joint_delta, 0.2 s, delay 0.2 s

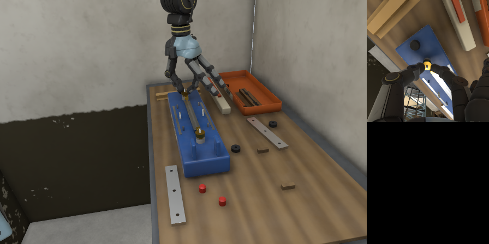R joints -20 40 -15 94 13 47 71, 755 116 114, 0 0 -100, 31 -95 0, 12, tips 0 -19 176, 30 124 157, 0 16 178, -30 122 159. Torso joints 497. Camera 197 -489 455, 57 65 -50, 72 -69 -7

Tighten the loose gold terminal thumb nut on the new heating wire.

R429519397504594510899501t500498501i500500500m500499500r500502498
